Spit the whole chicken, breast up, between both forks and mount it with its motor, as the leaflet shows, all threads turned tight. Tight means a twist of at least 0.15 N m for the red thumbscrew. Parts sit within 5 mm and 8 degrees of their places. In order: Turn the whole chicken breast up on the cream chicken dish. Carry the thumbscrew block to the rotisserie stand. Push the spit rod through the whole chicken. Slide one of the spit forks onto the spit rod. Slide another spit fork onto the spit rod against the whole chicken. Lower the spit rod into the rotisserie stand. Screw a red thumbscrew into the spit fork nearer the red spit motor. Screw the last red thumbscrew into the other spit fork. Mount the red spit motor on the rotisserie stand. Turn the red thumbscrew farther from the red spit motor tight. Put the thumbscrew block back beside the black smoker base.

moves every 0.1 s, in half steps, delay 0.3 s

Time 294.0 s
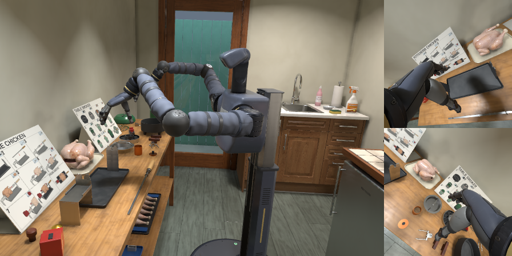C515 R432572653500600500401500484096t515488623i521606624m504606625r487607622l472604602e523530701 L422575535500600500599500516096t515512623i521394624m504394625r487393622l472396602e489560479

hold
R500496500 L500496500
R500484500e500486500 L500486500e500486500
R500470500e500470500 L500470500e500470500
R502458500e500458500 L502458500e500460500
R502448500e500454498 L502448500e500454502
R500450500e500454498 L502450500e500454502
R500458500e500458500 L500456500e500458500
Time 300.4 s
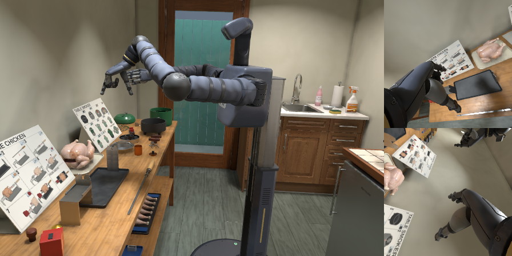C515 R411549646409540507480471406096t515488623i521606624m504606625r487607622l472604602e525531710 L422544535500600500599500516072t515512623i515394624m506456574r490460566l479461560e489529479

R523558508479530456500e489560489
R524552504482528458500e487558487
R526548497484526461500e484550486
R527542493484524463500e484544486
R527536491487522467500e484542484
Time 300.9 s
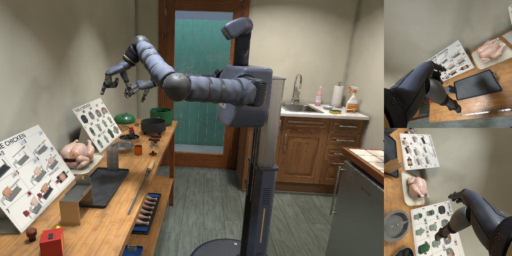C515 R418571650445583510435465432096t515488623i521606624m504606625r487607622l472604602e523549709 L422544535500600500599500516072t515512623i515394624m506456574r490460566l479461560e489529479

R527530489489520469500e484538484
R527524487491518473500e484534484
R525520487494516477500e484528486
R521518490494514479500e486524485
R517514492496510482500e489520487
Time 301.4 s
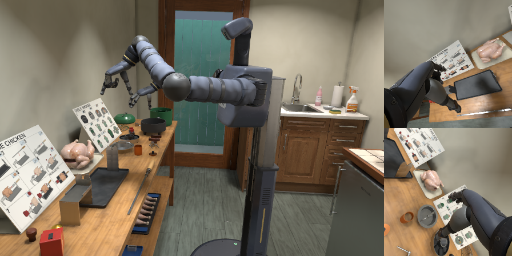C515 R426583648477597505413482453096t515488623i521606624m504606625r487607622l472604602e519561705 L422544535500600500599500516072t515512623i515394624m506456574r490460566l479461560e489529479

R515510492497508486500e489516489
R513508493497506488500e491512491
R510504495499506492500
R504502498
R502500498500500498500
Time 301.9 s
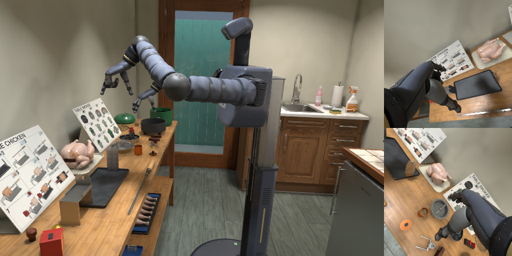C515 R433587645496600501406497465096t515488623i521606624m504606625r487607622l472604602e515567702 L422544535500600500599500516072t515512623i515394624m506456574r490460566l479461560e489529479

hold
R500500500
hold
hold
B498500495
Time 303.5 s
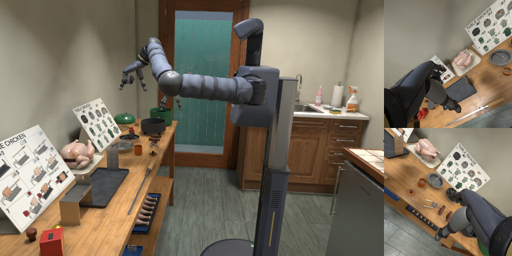C515 R473588679501600500400501493096t515488623i521606624m504606625r487607622l472604602e566568711 L433544577500600500599500489072t515512623i515394624m506456574r490460566l479461560e482529504

R502498498500500500500 B468502428
B470502434
R496500496 B472502439
B476502446
B480501456
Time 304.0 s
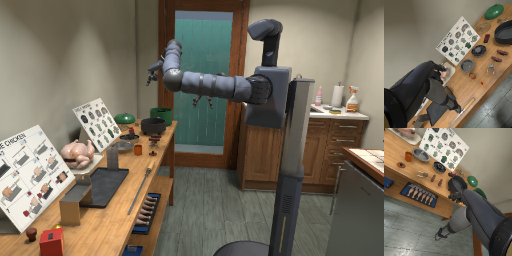C515 R526588702500600500403500523096t515488623i521606624m504606625r487607622l472604602e624568707 L457544617500600500592500461072t515512623i515394624m506456574r490460566l479461560e483529533

B485501466
R496500498 L496502496 B490501476
R494500497 L494502497 B495501487
L492502497 B500501495
L494502499 B508500495
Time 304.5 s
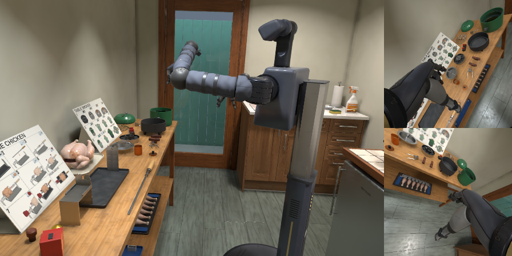C515 R563588709500600500409500541096t515488623i521606624m504606625r487607622l472604602e660568694 L480544638500600500583500444072t515512623i515394624m506456574r490460566l479461560e489529551

R496502500 B518500489
B528500482
R495504507 B536500476
R497504506 L495504509 B544499471
R498502504 B551499467
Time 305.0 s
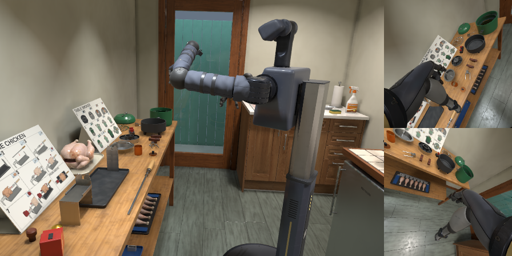C515 R565588710500600500410500544096t515488623i521606624m504606625r487607622l472604602e661568694 L480543642500600500581500442072t515512623i515394624m506456574r490460566l479461560e486529555

B557498465
B562498463
R500502502 B565498462
B567497461
L500500502 B568497459
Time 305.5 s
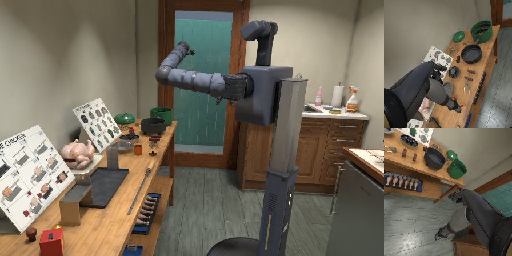C515 R560588731500600500415500553096t515488623i521606624m504606625r487607622l472604602e654568705 L468544671500600500575500434072t515512623i515394624m506456574r490460566l479461560e466529584

B568497461
B566497464
B562497465
B558498468
R502498498 B552498472
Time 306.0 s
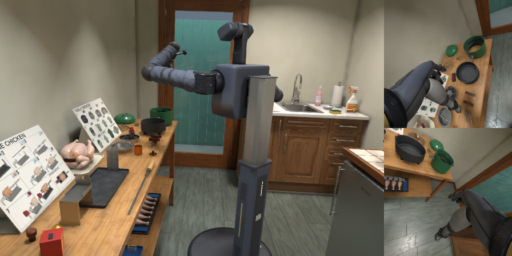C515 R556588761500600500424500565096t515488623i521606624m504606625r487607622l472604602e646568720 L456544716500600500564500423072t515512623i515394624m506456574r490460566l479461560e442529629

B546498475
B538499480
B530499486
R499498494 L501498492 B521499489
R499496494 B511499494
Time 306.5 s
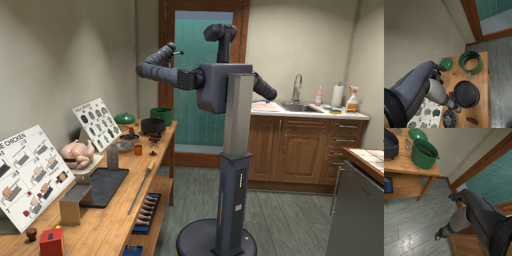C515 R556588786500600500432500574096t515488623i521606624m504606625r487607622l472604602e640568735 L451544754500600500554500416072t515512623i515394624m506456574r490460566l479461560e427529669

hold
hold
hold
hold
hold
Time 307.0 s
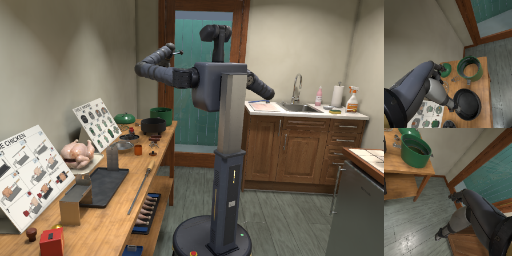C515 R556588794500600500435500576096t515488623i521606624m504606625r487607622l472604602e638568740 L450544765500600500552500414072t515512623i515394624m506456574r490460566l479461560e422529681

hold
hold
hold
L483506470500496500500t500497501i500503501 B500500500
L464514439500494500500t500489502i500511502
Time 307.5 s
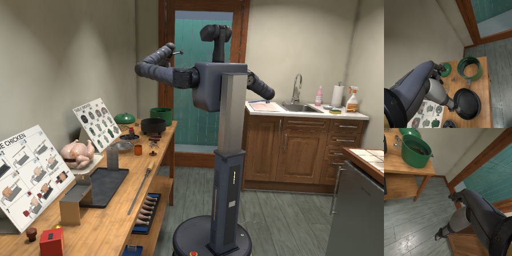C515 R556588794500600500435500576096t515488623i521606624m504606625r487607622l472604602e638568740 L450544765500600500552500414072t515512623i515394624m506456574r490460566l479461560e423529681

L448520421500492500500t500489501i500511501
L443522411500490500500t500488500i500513500
L442522407500490500500t500490500i500511500
L444522409500490500500t500489500i500512500e462516405
L447522411498490500500t500487500i500512500e470512401
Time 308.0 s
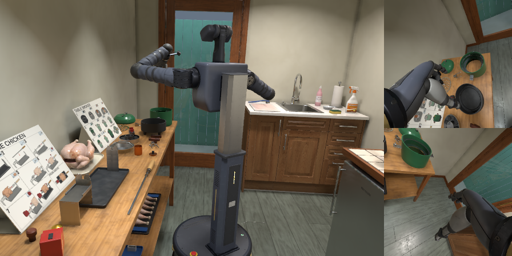C515 R556588794500600500435500576096t515488623i521606624m504606625r487607622l472604602e638568740 L444547754500600500555500416057t515503625i515405626m506456574r490460566l479461560e416532672

L447522411498490498500t500489500i500505500
L444522409498490498500t500497500i500505500
L442524409498490500500t500498500
L442524409500490500500t500502500i500501500
L444522409500490500500t500491499i500510499m500500499r500500498l500500499
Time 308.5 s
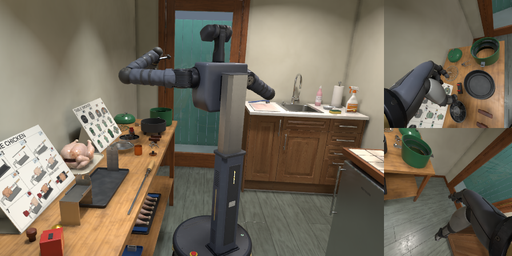C515 R556588794500600500435500576096t515488623i521606624m504606625r487607622l472604602e638568740 L428553729500600501563500422032t515486625i515421625m506456574r490460566l479461560e405537646

L445520411500490500500t500498500i499500500m501500500r500500499l500500499
L445520411500490500500t500492499i500507499m500500499
L444522409498490500500t500502500i500496500m500500501r500500501l500500501
L444522409498490500500i500497500
L445522411500490500500
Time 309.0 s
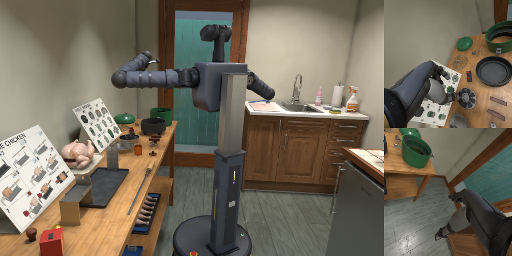C515 R556588794500600500435500576096t515488623i521606624m504606625r487607622l472604602e638568740 L411559705500600501570501429023t515480624i515428625m506456574r490460565l479461559e405539614

L445522411500490500500
L444522409500490500500e560474415
L444524409500490500500
L443522411500490500500
L443522411500490500500
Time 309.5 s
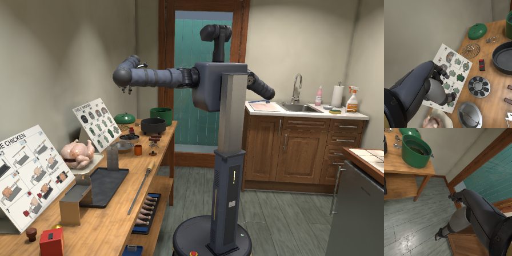C515 R556588794500600500435500576096t515488623i521606624m504606625r487607622l472604602e638568740 L395565680500600500577500436026t515482624i515424625m506456575r490460566l479461560e418532584

L444524409500490500500
L444524409500490500500e545488465
L444522409500490500500e537496472
L445522411500490500500
L445522411500490500500
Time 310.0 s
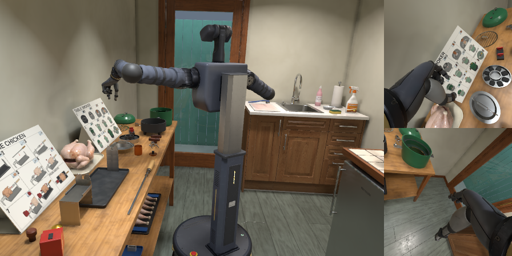C515 R556588794500600500435500576096t515488623i521606624m504606625r487607622l472604602e638568740 L379572655500600500582500443027t515482624i515424625m506456575r490460566l479461560e433525568

L442524409498490502500
L443526411498490502500
L443528415500490500500
L442538422500490500500e490520503
L439552432500492500500e483526508
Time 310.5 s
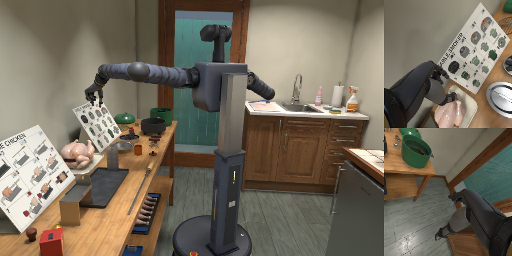C515 R556588794500600500435500576096t515488623i521606624m504606625r487607622l472604602e638568740 L363578631500600500587500451027t515482624i515424625m506456575r490460566l479461560e441524562

L441570454e468520519
L445584473498498502500e457520529
L453592491498498502500
L464592500
L480584502
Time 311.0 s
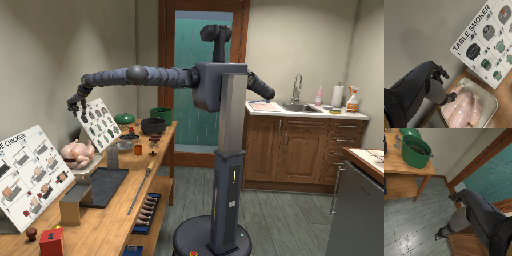C515 R556588793500600500435500576096t515488623i521606624m504606625r487607622l472604602e638568740 L347591612501600501591500458027t515482624i515424625m506456575r490460566l479461560e437528564

L492566503
L500538502
hold
L502502500
L500500500
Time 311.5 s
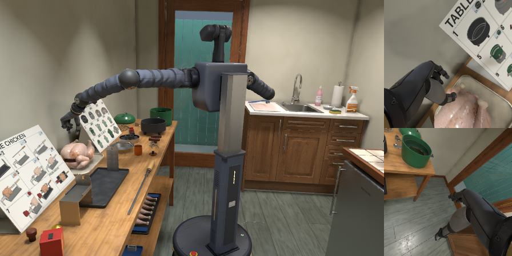C515 R556588794500600500435500576096t515488623i521606624m504606625r487607622l472604602e638568740 L338614611500600500591500458027t515482624i515424625m506456575r490460566l479461560e427534572

hold
hold
L502524502
L502548502500498500500
L502550502
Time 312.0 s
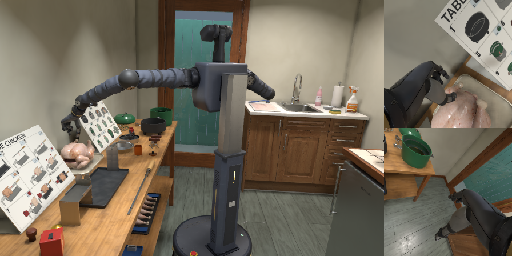C515 R556588794500600500435500576096t515488623i521606624m504606625r487607622l472604602e638568740 L338616611500600500591500458027t515482624i515424625m506456575r490460566l479461560e427534573

L502540502500498500500
L500524500
L502514498
Lt499505501
Lt499506501
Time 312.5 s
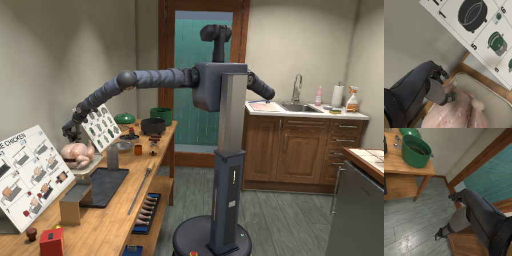C515 R556588794500600500435500576096t515488623i521606624m504606625r487607622l472604602e638568740 L339625612500600501591500460025t516480624i515424625m506456575r490460566l479461560e424535576

Lt499507501
L504502498
Lt499506500
Lt499506500
hold
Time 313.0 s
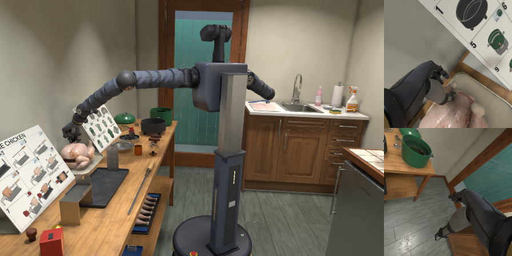C515 R556588794500600500435500576096t515488623i521606624m504606625r487607622l472604602e638568740 L339627612500600500592500460025t515480624i515424625m506456575r490460566l479461560e423536577

hold
hold
L500474500t499503500
L502454500
L508470495500502500500t500498500
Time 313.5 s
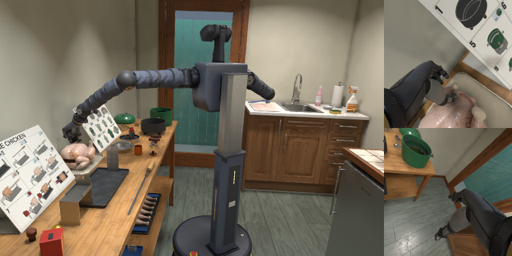C515 R556588794500600500435500576096t515488623i521606624m504606625r487607622l472604602e638568740 L339627611500600500592500460028t515484624i515424625m506456575r490460566l479461560e423536577

L514504495500506500500t501497500
L508528497t501497500
L500536500t500498500
L498526500
L502514498
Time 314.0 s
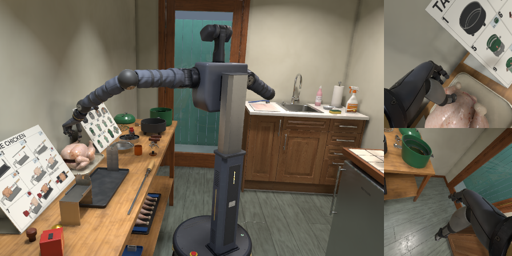C515 R556588794500600500435500576096t515488623i521606624m504606625r487607622l472604602e638568740 L341622610500600500591500458029t515485624i515424625m506456575r490460566l479461560e426534574

hold
Lt499504500
hold
Lt499504500
Lt499504500
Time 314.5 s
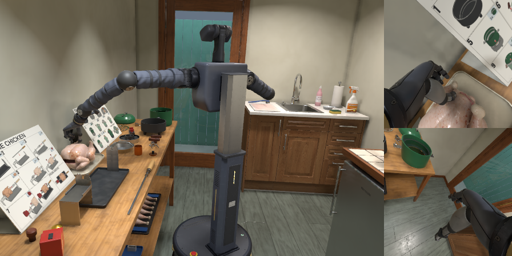C515 R556588794500600500435500576096t515488623i521606624m504606625r487607622l472604602e638568740 L341627611500600500590500457025t515480624i515424625m506456575r490460566l479461560e424536575

hold
Lt499503501
hold
hold
L500474500
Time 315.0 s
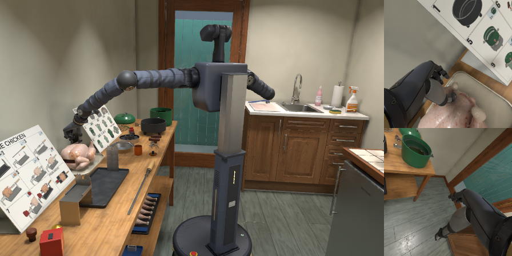C515 R556588794500600500435500576096t515488623i521606624m504606625r487607622l472604602e638568740 L341627610500600500590500457027t515483624i515424625m506456575r490460566l479461560e424536575

L502452498500502500500
L508468495500508500500t501499499
L514502497500514500500t501498499
L510526499
L502536500t500499500
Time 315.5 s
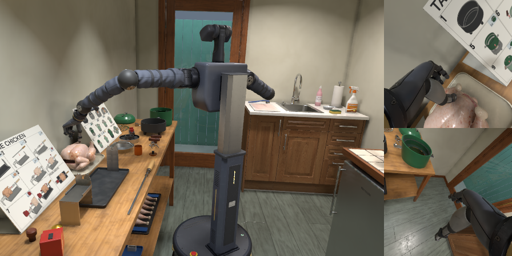C515 R556588794500600500435500576096t515488623i521606624m504606625r487607622l472604602e638568740 L341621610500600500590500456029t514485625i515424625m506456575r490460566l479461560e426534573

L498528500
hold
Lt499503501
L504502498t499504501
hold
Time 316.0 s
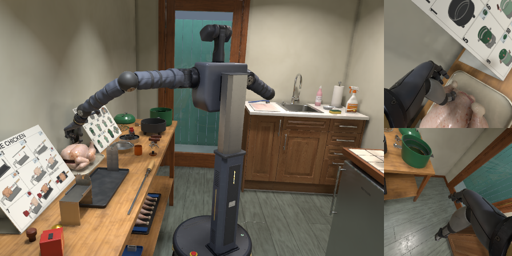C515 R556588794500600500435500576096t515488623i521606624m504606625r487607622l472604602e638568740 L342627610500600500587499451024t516480624i515424625m506456575r490460566l479461560e426536574

Lt499504500
Lt499504500
Lt499504500
hold
hold
hold
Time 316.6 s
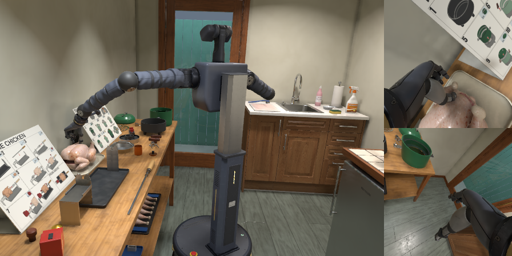C515 R556588794500600500435500576096t515488623i521606624m504606625r487607622l472604602e638568740 L343627610501600500587499451027t515482624i515424625m506456575r490460566l479461560e426536574

L500474500
L500452498500502502500
L508470495500506502500t500499500
L516502494500508500500t501498500
L510526495500506500500
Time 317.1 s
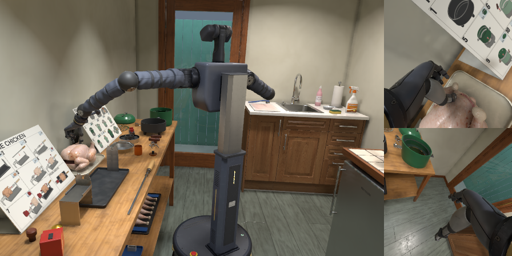C515 R556588794500600500435500576096t515488623i521606624m504606625r487607622l472604602e638568740 L343625609501600500587499451029t515485625i515424625m506456575r490460566l479461560e426536573

L500536498
L498526500t500499500
L502514498
Lt499503500
L502502498t499504500
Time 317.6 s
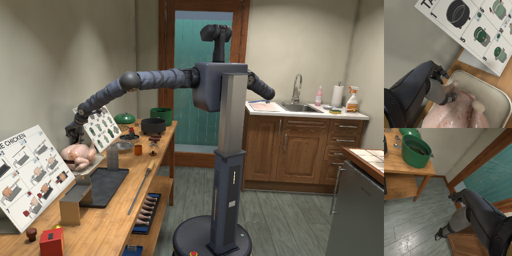C515 R556588794500600500435500576096t515488623i521606624m504606625r487607622l472604602e638568740 L344625608500600500585500447026t516481624i515424625m506456575r490460566l479461560e428537571

hold
Lt499504500
Lt499504500
hold
Lt499503500
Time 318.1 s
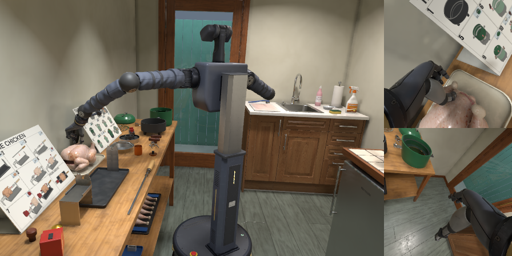C515 R556588794500600500435500576096t515488623i521606624m504606625r487607622l472604602e638568740 L345627608500600499585500447026t516481624i515424625m506456575r490460566l479461560e427537572

hold
hold
L500474500t499502501
L502452498t499501501
L508470495502506500500t500498500
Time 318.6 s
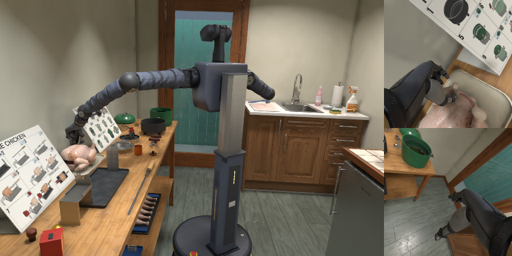C515 R556588794500600500435500576096t515488623i521606624m504606625r487607622l472604602e638568740 L345627608500600499585500447028t515484624i515424625m506456575r490460566l479461560e428537572

L513502493502510500500
L510526495
L502536498
L498526502
hold
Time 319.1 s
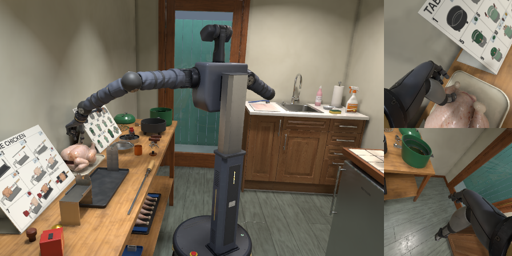C515 R556588794500600500435500576096t515488623i521606624m504606625r487607622l472604602e638568740 L347623607500600500583500444028t515483624i515424625m506456575r490460566l479461560e431536569

hold
Lt500504500
Lt500504501
hold
Lt499504501
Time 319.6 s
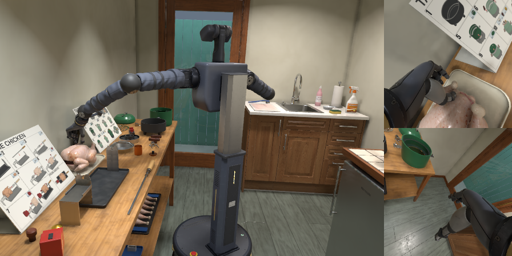C515 R556588794500600500435500576096t515488623i521606624m504606625r487607622l472604602e638568740 L346627607500600500583500444025t515480624i515424625m506456575r490460566l479461560e429538570

hold
hold
hold
Lt499502500
L500498500
L500476500
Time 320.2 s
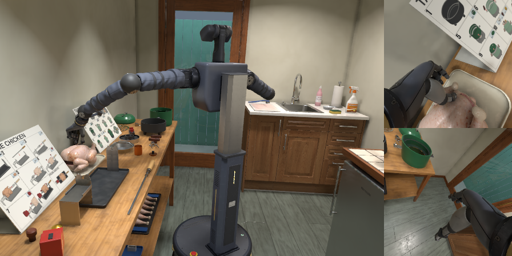C515 R556588794500600500435500576096t515488623i521606624m504606625r487607622l472604602e638568740 L347627607500600500583500444028t515483625i515424625m506456575r490460566l479461560e429538570

L502456500500502500500t500500499
L508470495500506502500t500498499
L511502491500508502500
L508526495t500499500
L502536498
L500526500
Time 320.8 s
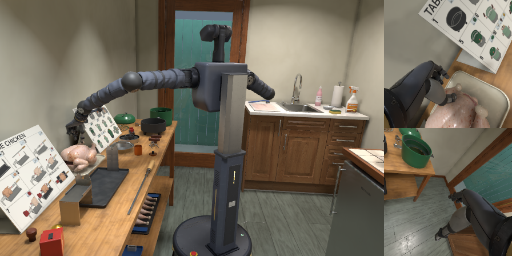C515 R556588794500600500435500576096t515488623i521606624m504606625r487607622l472604602e638568740 L347621607499600500582500442028t515484624i515424625m506456575r490460566l479461560e432536568

L502514498
L502506498
Lt500505501
hold
Lt499506501
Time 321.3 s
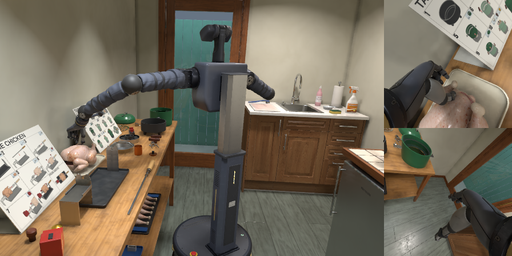C515 R556588794500600500435500576096t515488623i521606624m504606625r487607622l472604602e638568740 L348627606499600500580501440024t515479624i515424625m506456575r490460566l479461560e431539568

hold
Lt499505500
hold
Lt499504500
hold
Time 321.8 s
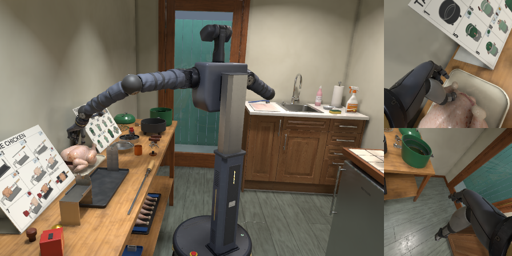C515 R556588794500600500435500576096t515488623i521606624m504606625r487607622l472604602e638568740 L348627606499600500580500440027t515482625i515424625m506456575r490460566l479461560e431539568

hold
Lt499502500
Lt499501500
Lt499500500
hold
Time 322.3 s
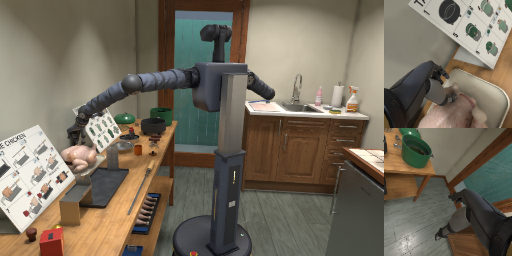C515 R556588794500600500435500576096t515488623i521606624m504606625r487607622l472604602e638568740 L348627606499600500580500440029t515485625i515424625m506456575r490460566l479461560e431539568

L500500500500502500500t500496500i500504500
L502500498t501495500
L506500497500504500500t501495500i500504500
L508500497t501495500i500504500
L506500495500504500500t500495500i500504500
L506500495500506500500t500496500i500504500
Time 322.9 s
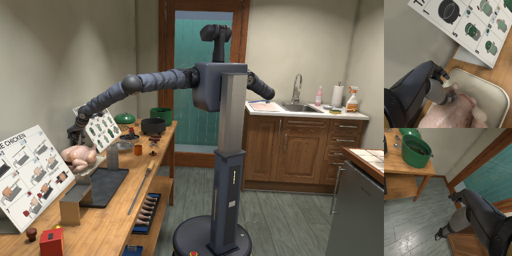C515 R556588794500600500435500576096t515488623i521606624m504606625r487607622l472604602e638568740 L348627606500600500580500439024t515481625i515427625m506456575r490460566l479461560e431540568

L508500495t500495500i500504500
L508500495500504498500t500495500i500504500
L506500495500504498500t500496500i500504500
L504500496500504500500t500496500i500504500
L504500498500504500500t500496500i500505500
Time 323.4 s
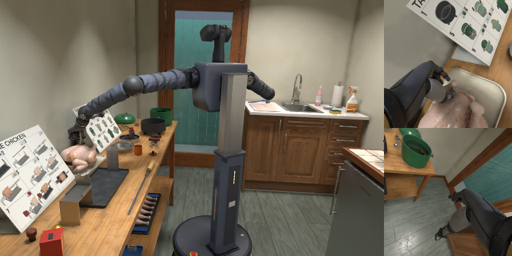C515 R556588794500600500435500576096t515488623i521606624m504606625r487607622l472604602e638568740 L350627604500600500577500436014t515474624i516433625m506456575r490460566l479461560e433541567

L504500498t500496500i499500500
Lt500499499i500502499
Lt501485495i502517494m500500498r500500498l500500499
Lt503472488i506531487m500500497r500500497l501500497
Lt505463482i508538480m500500497
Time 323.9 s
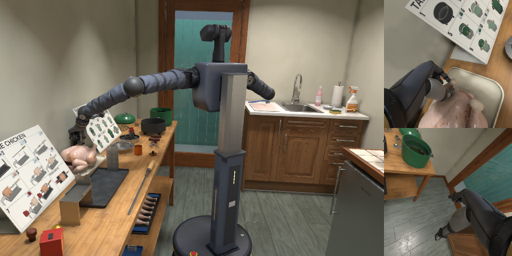C515 R556588794500600500435500576096t515488623i521606624m504606625r487607622l472604602e638568740 L351627604500600500575500434008t515469625i515435626m506456575r490460566l479461560e434542566

Lm500500497r500500497l501499497
L500500500m500500497r500500497
Lt504463482m500500497r500500497l500500498
Lm500500497r500500497l500500498
hold
L500500502500502500500m500500497r500499497l500499498
